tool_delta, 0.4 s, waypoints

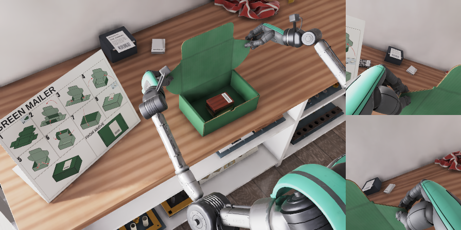R 261 885 1037, -85 50 -16, -19 -1 98, 0, tips 16 37 123, 19 49 124, 6 49 125, -13 50 121, -28 49 109. L -23 886 867, 57 51 65, 75 0 -66, 0, tips 15 -38 124, 21 -49 125, 5 -50 124, -13 -51 121, -28 -49 110. Base. Camera 1924, -1 78 62, 100 1 0

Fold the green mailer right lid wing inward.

R497474500473499516500t505535482i500483491m499488493r501495497l500500500 L498529502530499483501t505463480i496523487m500507496r501503498l500500500 B500500500
